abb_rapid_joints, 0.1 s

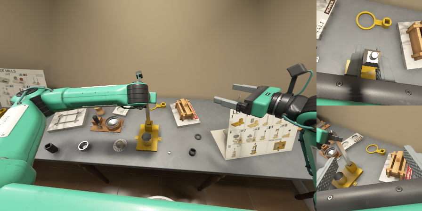R joints 22 46 3 144 -111 71 12, 480 -208 430, 69 64 -33, 67 -74 -1, 110. L joints 77 36 -82 124 -142 93 84, 584 107 278, 68 1 -73, 2 -100 0, 20. Torso joints 729. Base. Camera 136 6 701, 69 6 -72, 9 -100 0
T_ROB_R: MoveAbsJ [22.0,46.1,3.0,143.9,-111.3,70.6,12.4], vmax, fine, tool0;
T_ROB_R: g_MoveTo 110.0;
T_ROB_L: MoveAbsJ [77.1,36.3,-82.2,123.9,-141.5,92.7,84.4], vmax, fine, tool0;
T_ROB_L: g_MoveTo 19.9;
Set_torso [729.3];
Set_base [0.0,0.0,0.0];

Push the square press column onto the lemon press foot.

T_ROB_R: MoveAbsJ [22.0,46.1,3.0,144.0,-111.3,70.6,12.4], vmax, fine, tool0;
T_ROB_L: MoveAbsJ [76.5,36.3,-82.6,123.9,-142.4,92.4,84.7], vmax, fine, tool0;
T_ROB_L: g_MoveTo 0.0;
